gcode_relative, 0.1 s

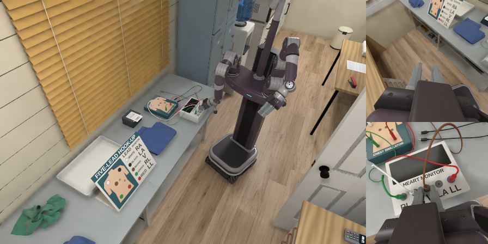R 334 -234 874, 9 -63 -77, -99 -14 0, 19. L 430 326 1255, 70 -18 -69, -45 -86 -23, 28. Base. Camera 1555 780 2253, -50 -50 -70, -73 68 4

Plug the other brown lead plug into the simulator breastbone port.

T1 G91 G1 X-1.5 Y10.5 Z14.2 A1.8 B1.2 C3.5 S37.8
